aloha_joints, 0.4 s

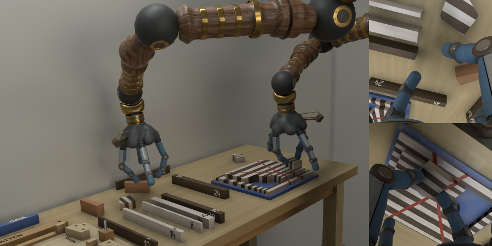R joints 14 81 -115 123 70 -86 32, 405 8 97, 3 -20 -98, 14 97 -19, 34, tips 0 -28 179, 119 0 176, 1 25 179, -117 0 176. L joints 68 92 -119 94 98 -64 -95, 599 504 97, -11 -9 -99, 44 89 -13, 53, tips 0 36 179, 146 0 158, 0 -37 179, -145 0 158. Torso joints 431. Base. Camera -682 1307 590, 78 -59 -21, -61 -79 -4
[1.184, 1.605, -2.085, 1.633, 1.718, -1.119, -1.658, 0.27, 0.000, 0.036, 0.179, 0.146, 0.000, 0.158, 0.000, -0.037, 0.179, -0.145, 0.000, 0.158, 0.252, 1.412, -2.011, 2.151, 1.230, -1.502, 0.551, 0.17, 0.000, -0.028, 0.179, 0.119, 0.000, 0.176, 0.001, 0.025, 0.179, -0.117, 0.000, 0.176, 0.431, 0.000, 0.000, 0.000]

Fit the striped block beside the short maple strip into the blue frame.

[1.184, 1.516, -2.054, 1.346, 1.816, -1.185, -1.805, 0.27, 0.000, 0.036, 0.179, 0.146, 0.000, 0.158, 0.000, -0.037, 0.179, -0.146, 0.000, 0.157, 0.056, 1.373, -1.944, 1.971, 1.259, -1.510, 0.490, 0.10, 0.000, -0.012, 0.171, 0.115, 0.000, 0.177, -0.001, 0.006, 0.169, -0.115, 0.000, 0.178, 0.431, 0.000, 0.000, 0.000]
